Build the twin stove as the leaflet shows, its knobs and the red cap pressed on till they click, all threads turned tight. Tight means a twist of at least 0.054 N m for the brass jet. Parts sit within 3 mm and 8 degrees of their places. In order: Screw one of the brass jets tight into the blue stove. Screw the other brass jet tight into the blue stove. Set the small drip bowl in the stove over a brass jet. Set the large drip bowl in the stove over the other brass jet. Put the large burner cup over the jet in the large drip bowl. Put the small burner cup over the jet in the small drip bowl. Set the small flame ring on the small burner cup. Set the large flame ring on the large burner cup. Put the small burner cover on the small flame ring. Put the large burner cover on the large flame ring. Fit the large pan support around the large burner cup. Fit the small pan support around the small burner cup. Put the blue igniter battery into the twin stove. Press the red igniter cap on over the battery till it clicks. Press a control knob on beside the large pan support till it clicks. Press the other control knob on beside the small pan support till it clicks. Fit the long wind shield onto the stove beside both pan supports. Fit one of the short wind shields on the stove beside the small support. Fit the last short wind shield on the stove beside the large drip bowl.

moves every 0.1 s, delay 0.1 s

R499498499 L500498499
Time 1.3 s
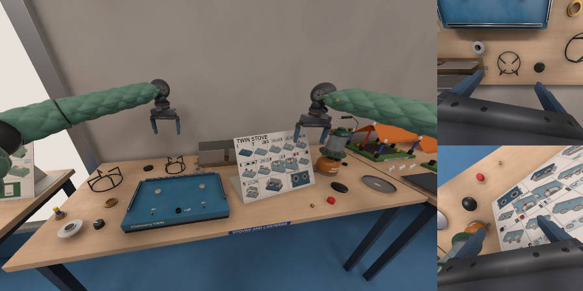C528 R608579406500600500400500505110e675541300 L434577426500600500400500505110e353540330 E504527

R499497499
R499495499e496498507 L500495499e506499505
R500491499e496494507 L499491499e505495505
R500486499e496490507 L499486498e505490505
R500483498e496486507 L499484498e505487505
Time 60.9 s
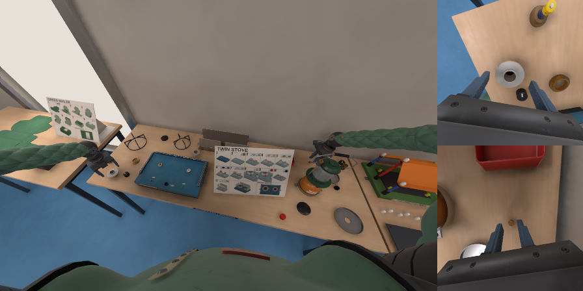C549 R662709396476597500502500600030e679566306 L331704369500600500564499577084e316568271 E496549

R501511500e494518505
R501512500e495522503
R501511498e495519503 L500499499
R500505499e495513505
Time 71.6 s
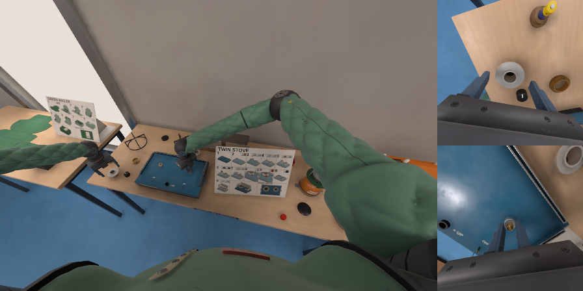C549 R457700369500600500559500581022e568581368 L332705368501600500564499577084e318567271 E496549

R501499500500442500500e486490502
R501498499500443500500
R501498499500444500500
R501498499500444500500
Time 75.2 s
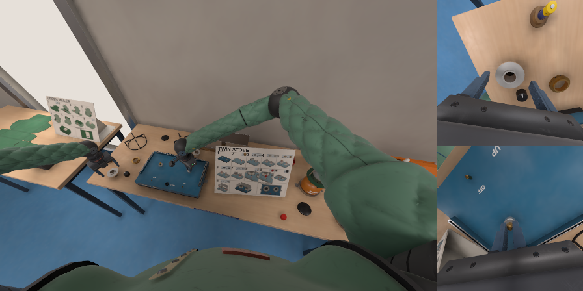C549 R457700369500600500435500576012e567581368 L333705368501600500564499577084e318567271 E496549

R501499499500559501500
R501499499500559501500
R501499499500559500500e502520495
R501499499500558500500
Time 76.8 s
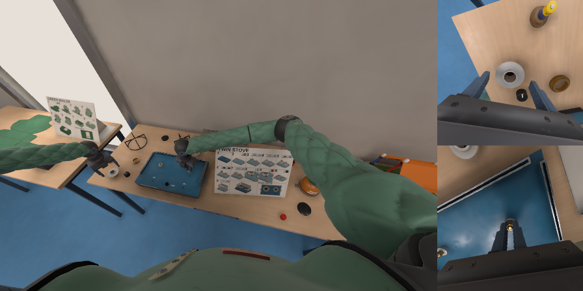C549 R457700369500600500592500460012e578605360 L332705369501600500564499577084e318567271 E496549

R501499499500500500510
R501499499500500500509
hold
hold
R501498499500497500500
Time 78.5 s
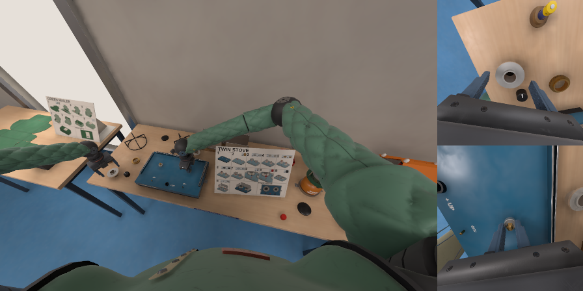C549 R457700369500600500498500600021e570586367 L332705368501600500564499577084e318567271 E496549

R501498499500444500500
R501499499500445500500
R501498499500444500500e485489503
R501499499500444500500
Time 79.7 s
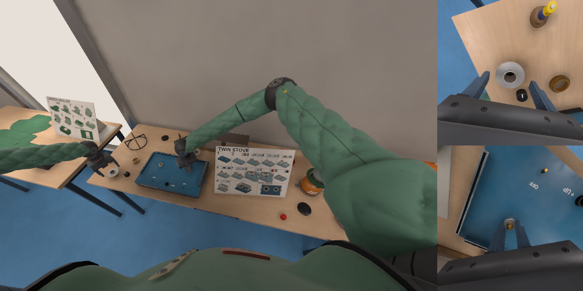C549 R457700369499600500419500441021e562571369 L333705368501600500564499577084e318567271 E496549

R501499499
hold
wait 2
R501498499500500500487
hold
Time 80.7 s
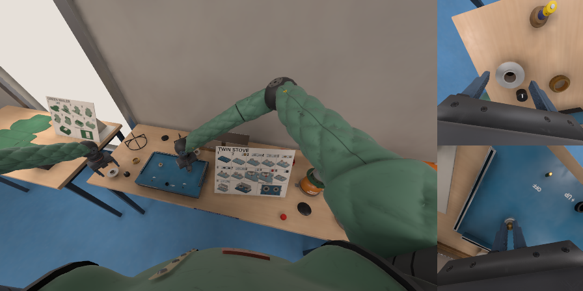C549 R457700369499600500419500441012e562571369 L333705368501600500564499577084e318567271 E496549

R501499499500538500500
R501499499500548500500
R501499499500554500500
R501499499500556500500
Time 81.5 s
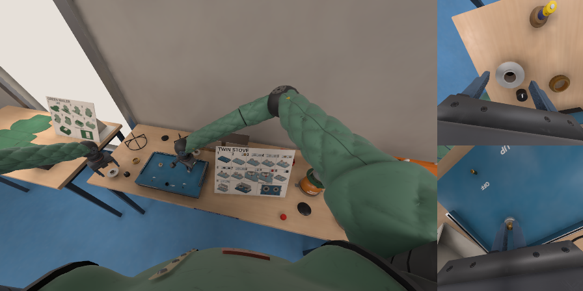C549 R457700369500600500426500567012e567580368 L332705368501600500564499577084e318567271 E496549

R501499499500556500500e502518496
R500499499500556500500
R500499499500557501500
R500499499500555501500e502519495
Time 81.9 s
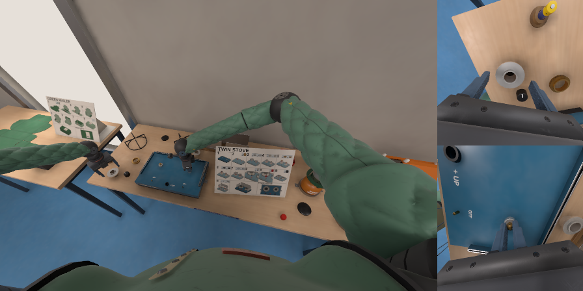C549 R457700369500600500487500599012e569585367 L332705368501600500564499577084e318567271 E496549

R500499499500556501500
R500499499500556500500
R500499499500556500500
R500499499500556501500e501520494
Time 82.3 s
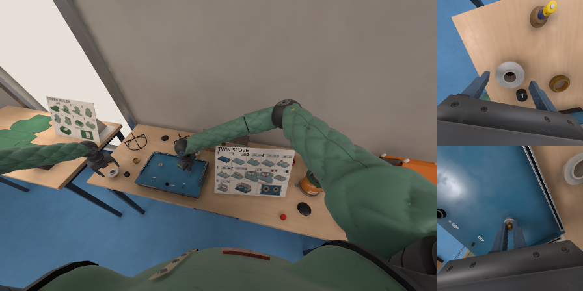C549 R457700369500600500561500579012e573591365 L332705368501600500564499577084e318567271 E496549

R500499500500553501500
R501499500500546501500
R501499500500533500500
R501499500500517500500
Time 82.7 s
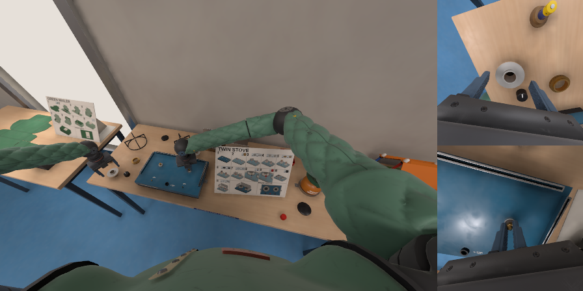C549 R457700369500600500599500511012e576599362 L332705369501600500564499577084e318567271 E496549

hold
hold
R501499500500499500510
R501499500500499500509
hold
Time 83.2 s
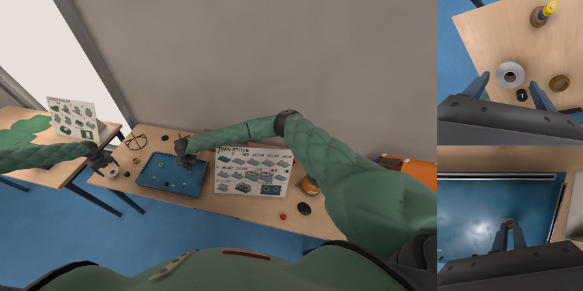C549 R457700369500600500600500502012e576600362 L332705369501600500564499577084e318567271 E496549

hold
R500498498501497500500
R500498498501484500500
R501498498500469500500
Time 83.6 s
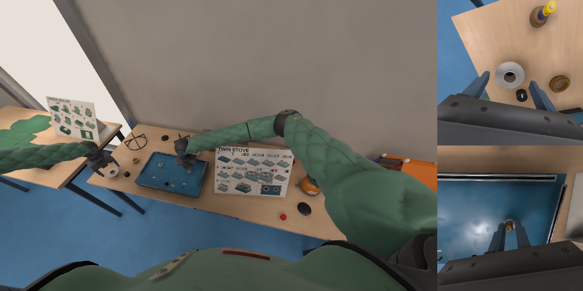C549 R457700369500600500600500506021e575599362 L332705368501600500564499577084e318567271 E496549

R501498499500456500500e489487505
R501499499500448500500
R501499500500445500500
R502499500500443500500e488485505
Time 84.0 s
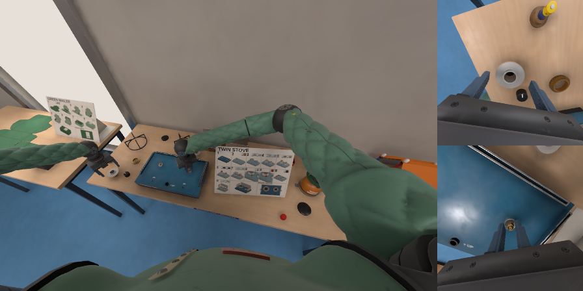C549 R457700369500600500582500557021e574594364 L332705368501600500564499577084e318567271 E496549

R501498499500443500500
R501497499500443500500
R501499498500443500500e486487504
R501498499500444500500
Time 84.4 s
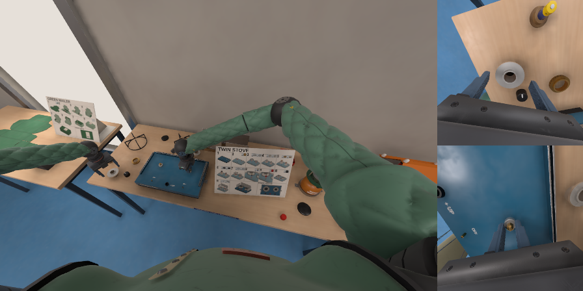C549 R457700369500600500515500599021e570587366 L332705368501600500564499577084e318567271 E496549

R501498499500444500500
R501498499500444500500
R501499499500444500500
R501498499500443500500e486490502
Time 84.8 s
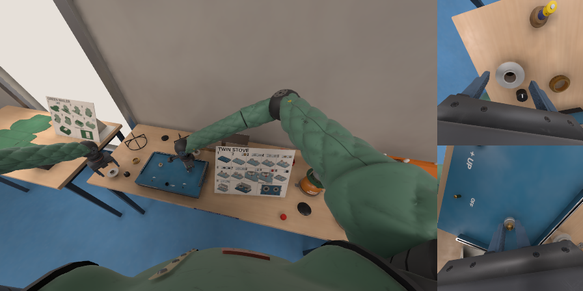C549 R457700369500600500432500573021e567580368 L332705368501600500564499577084e318567271 E496549

R501498500500443500500
R501498499500444500500
R501499499500444500500
R501498499500444500500
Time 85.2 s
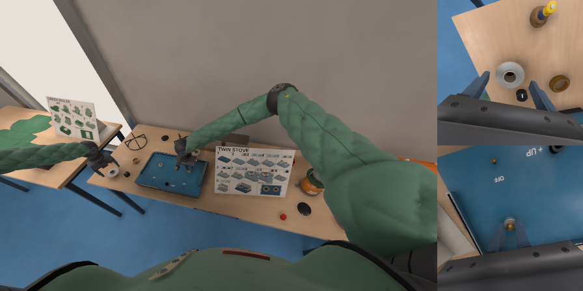C549 R457700369500600500400500502021e564575369 L333705368501600500564499577084e318567271 E496549

R501499498500443500500e485492501
R501499499501444500500
R501498500501450500500
R501498498500460500500
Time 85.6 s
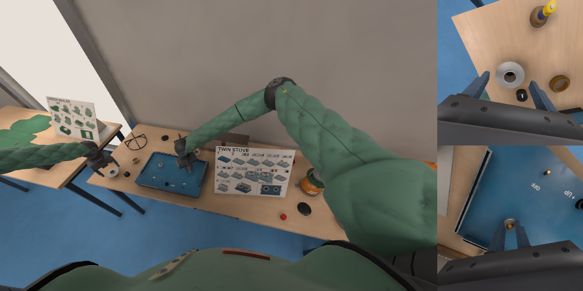C549 R457700369500600501429500429021e560570370 L333705368501600500564499577084e318567271 E496549

R501498499500476500500
hold
hold
hold
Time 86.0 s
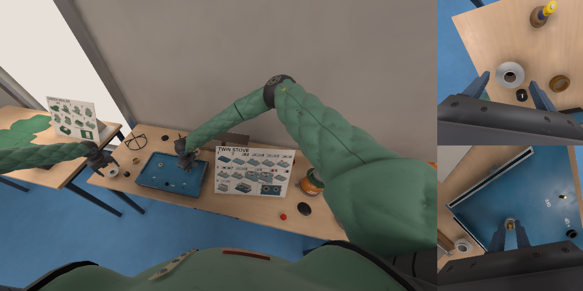C549 R457700369499600500453500412021e560569370 L333705368501600500564499577084e318567271 E496549

R501498499500500500487
hold
hold
hold
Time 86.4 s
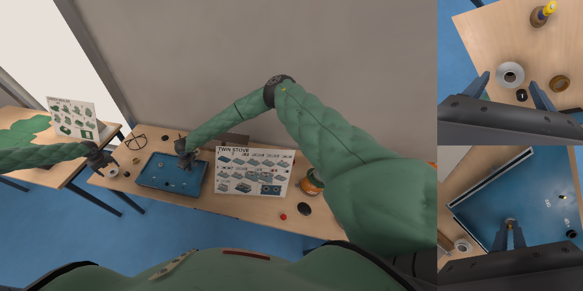C549 R457700369500600500453500412012e560569370 L333705368501600500564499577084e318567271 E496549

R501499499500509500500
R501499499500525500500
R501499499500541500500
R501499499500551500500
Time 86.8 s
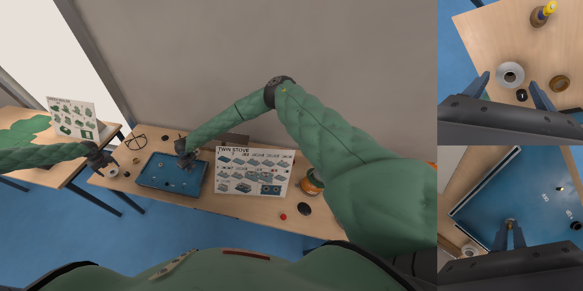C549 R457700369500600500428500431012e561571369 L333705368501600500564499577084e318567271 E496549

R501499499500556500500e501514498
R501499499500557500500
R501499499500557500500
R501499499500558501500
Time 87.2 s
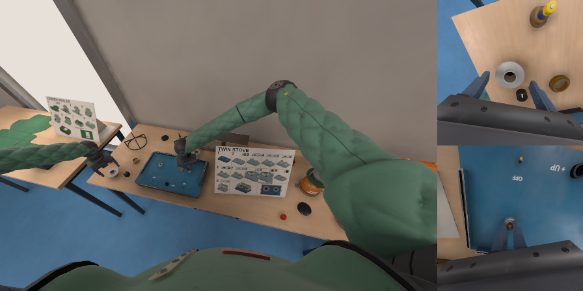C549 R457700369500600500400500505012e564575369 L333705368501600500564499577084e318567271 E496549

R501499499500557501500e503516497
R501499499500557501500
R501499499500557500500
R500499499500558500500
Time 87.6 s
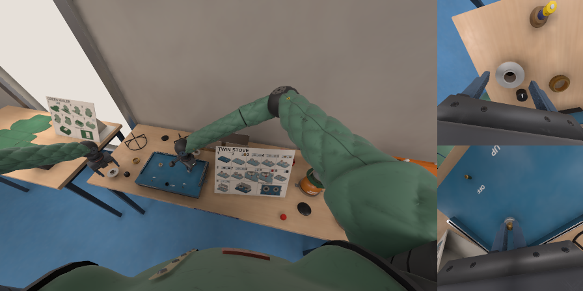C549 R457700369500600500434500576012e567580368 L332705368501600500564499577084e318567271 E496549

R500499499500558501500
R500499499500558501500e502518496
R500499499500557501500
R500499499500557500500
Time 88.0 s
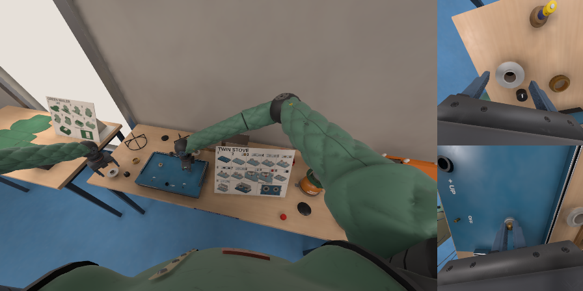C549 R457700369500600500512500599012e570586367 L332705368501600500564499577084e318567271 E496549

R500499499500557500500
R500499499500558501500
R500499499500559501500e503522493
R500499500500554501500
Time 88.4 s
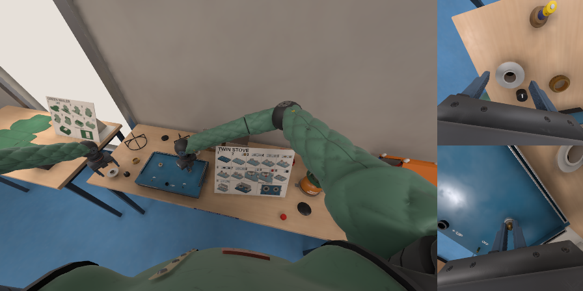C549 R457700369500600500582500558012e574594364 L332705368501600500564499577084e318567271 E496549

R500499500500546500500
R500499500500530500500
hold
hold
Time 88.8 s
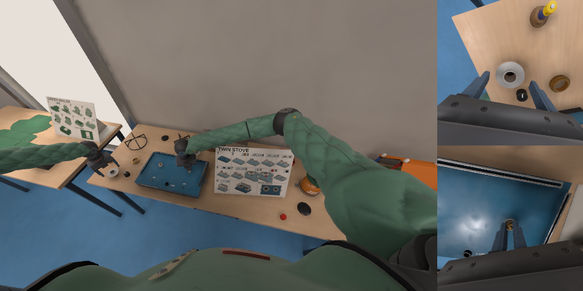C549 R457700369500600500599500516012e575599363 L332705369501600500564499577084e318567271 E496549

hold
R501498499500500500500
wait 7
R501498499500500500510
R501498499500500500509
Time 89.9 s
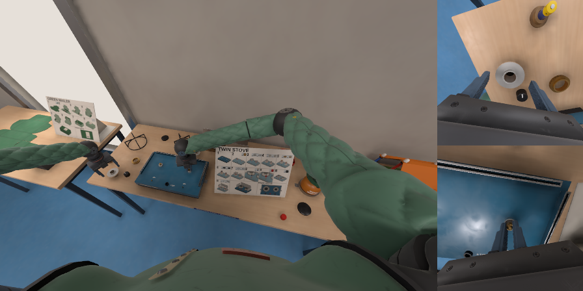C549 R457700369500600500599500516012e575598363 L332705368501600500564499577084e318567271 E496549

hold
hold
R501499499500498500500
R501499499501485501500
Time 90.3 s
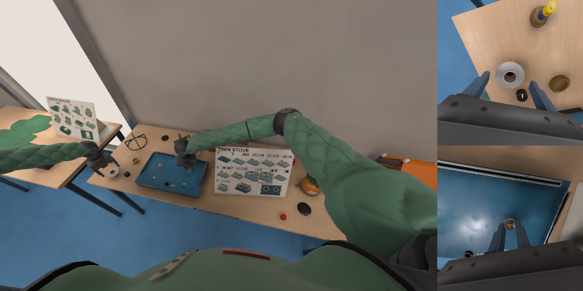C549 R457700369500600500598500517021e575598363 L332705368501600500564499577084e318567271 E496549

R501499500501470501500
R501499500500457500500
R500498499500449500500
R501498499500445500500e486483506
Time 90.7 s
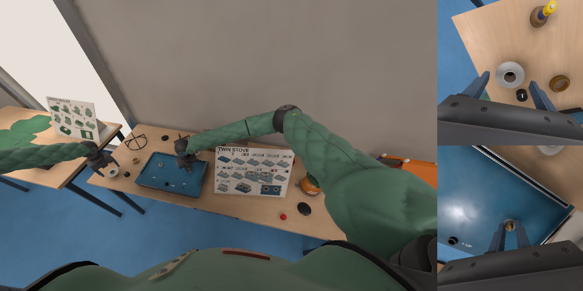C549 R457700369500600500575500566021e573594364 L332705368501600500564499577084e318567271 E496549

R501498499500443500500
R501498499500444500500
R501499498500444500500
R501498499501444500500
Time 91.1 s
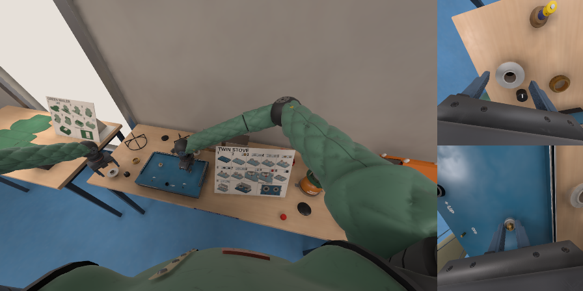C549 R457700369500600500503500600021e570586367 L332705368501600500564499577084e318567271 E496549

R501498499500444500500e486489503
R501498499500443500500
R501498499500443500500
R501499499500443500500e487491502
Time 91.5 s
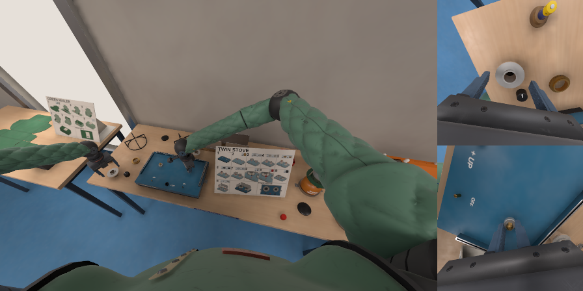C549 R457700369500600500430500572021e567581368 L332705368501600500564499577084e318567271 E496549

R501498500500444500500
R501498499500443500500
R501499498500443500500
R501498499500443500500e486492501
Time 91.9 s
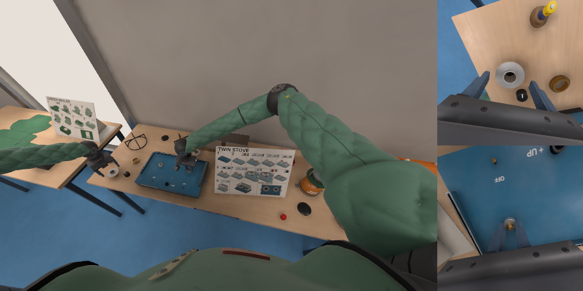C549 R457700369500600500400500499021e564575369 L333705368501600500564499577084e318567271 E496549

R501498499500444500500
R501498499500445500500
R501499499501444500500
R501498500501449500500
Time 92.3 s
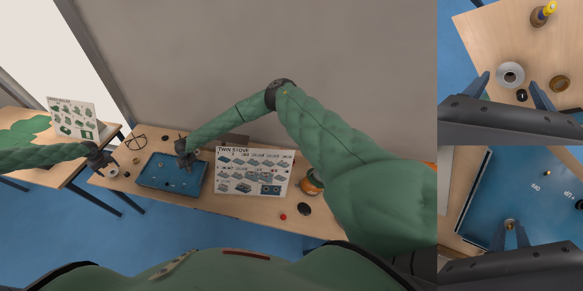C549 R457700369500600500431500428021e561571369 L333705368501600500564499577084e318567271 E496549

R501499499500458500500
R501498499500473500500
Re491501500
hold
